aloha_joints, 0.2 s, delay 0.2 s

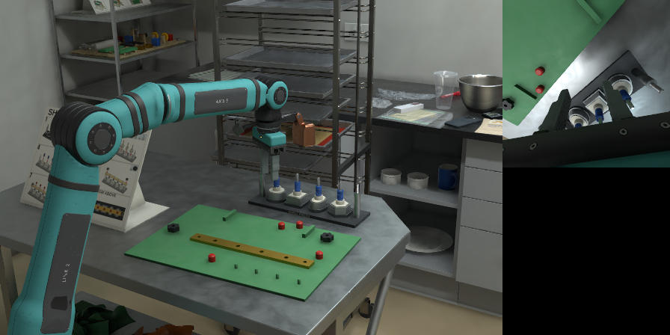R joints -12 16 81 0 83 19, 806 156 129, 0 0 -100, 12 99 0, 48. Camera -188 -1311 799, 50 79 -35, 84 -55 -3
[-0.204, 0.281, 1.412, 0.005, 1.447, 0.329, 0.44]

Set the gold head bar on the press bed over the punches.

[-0.139, 0.156, 1.575, 0.004, 1.405, 0.597, 0.44]
